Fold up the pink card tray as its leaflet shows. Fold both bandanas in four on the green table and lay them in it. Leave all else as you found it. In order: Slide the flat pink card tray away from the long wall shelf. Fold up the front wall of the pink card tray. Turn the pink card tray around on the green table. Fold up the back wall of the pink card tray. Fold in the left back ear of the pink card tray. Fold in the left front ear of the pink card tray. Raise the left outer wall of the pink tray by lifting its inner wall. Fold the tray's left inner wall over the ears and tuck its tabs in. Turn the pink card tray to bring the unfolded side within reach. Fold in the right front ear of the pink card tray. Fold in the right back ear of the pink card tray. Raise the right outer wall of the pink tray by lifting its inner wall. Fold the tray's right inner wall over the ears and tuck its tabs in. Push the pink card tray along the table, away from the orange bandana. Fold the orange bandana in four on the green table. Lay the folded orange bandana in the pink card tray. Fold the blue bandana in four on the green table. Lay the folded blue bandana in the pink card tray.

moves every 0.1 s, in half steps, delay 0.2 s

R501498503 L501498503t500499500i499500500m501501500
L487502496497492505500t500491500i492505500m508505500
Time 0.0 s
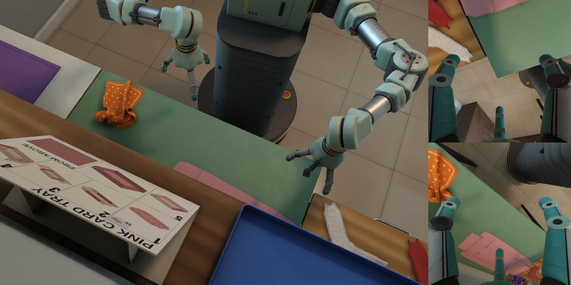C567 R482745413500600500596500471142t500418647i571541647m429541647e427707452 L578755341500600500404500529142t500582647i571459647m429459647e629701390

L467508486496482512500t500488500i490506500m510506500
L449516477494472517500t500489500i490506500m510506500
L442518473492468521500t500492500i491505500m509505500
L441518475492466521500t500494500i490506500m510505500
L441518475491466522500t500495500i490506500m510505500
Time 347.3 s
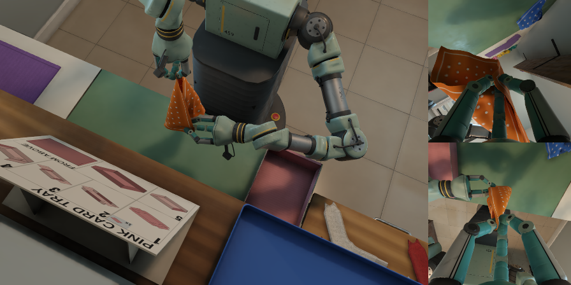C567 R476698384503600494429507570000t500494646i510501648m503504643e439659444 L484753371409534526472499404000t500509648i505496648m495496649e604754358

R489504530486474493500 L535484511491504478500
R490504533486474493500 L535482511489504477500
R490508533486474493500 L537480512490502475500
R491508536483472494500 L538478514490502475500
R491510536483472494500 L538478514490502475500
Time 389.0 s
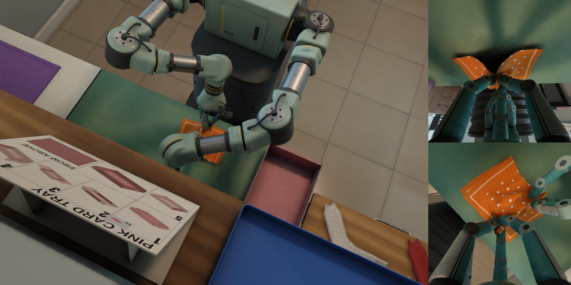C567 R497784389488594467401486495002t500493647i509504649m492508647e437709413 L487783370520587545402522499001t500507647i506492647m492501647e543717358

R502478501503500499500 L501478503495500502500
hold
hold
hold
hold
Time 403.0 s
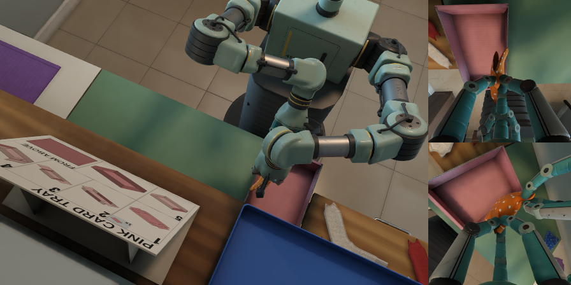C567 R549746351479583448403475500002t500493647i509504649m492508647e496681396 L539746332502600507400502495001t500507647i505492647m491501647e608688337

hold
hold
hold
hold
hold
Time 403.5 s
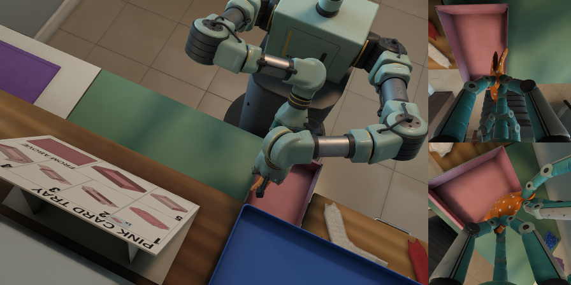C567 R549746351479583448403475500002t500493647i509504649m492508647e496681396 L539746332502600507400502495001t500507647i505492647m491501647e608688337

hold
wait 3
R509500496497500501500 L509500496497500501500
R514502489496500503500 L516504490494500504500
R516506486495500502500 L519508485491500504500
R513510487495500502500 L516510486
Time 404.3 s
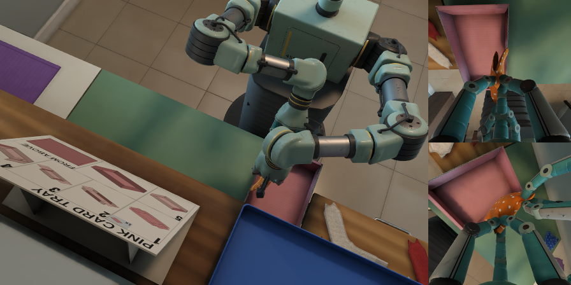C567 R550747350478582447403475500002t500493647i509504649m492508647e496681396 L540747331502600506400502495001t500507647i505492647m491501647e608688337

R506516487495500502500 L507516486494500504500
R499522488496500503500 L500522487492500503500
R495526488495500502500 L496528487492500503500
R493528487495500502500 L494530486492500503500
R491526487495500502500t500517490i477488484m519486486 L492528485494500504500
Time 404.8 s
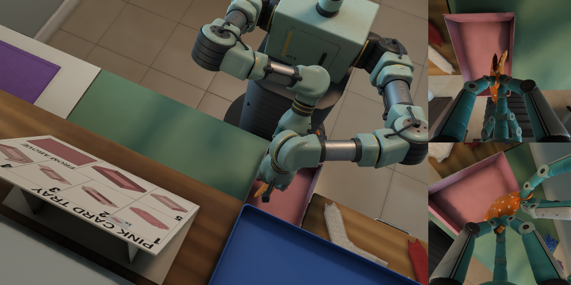C567 R552750347477580445404473501002t500493647i509504649m492508647e500682393 L542751327499600500400499495001t500507647i505492647m491501647e613690335

R487526485496500503500t500519489i474486481m522484484 L488524483494500504500
R482524482496500503500t500521487i471485478m525483481 L485522481494500504500
R479522480495500502500t500524485i469483475m527481478 L481522479494500504500
R477520479t500526482i466482471m530480474 L479522479494500504500
R475520479497500501500t500527482i465481470m531479473 L476522477
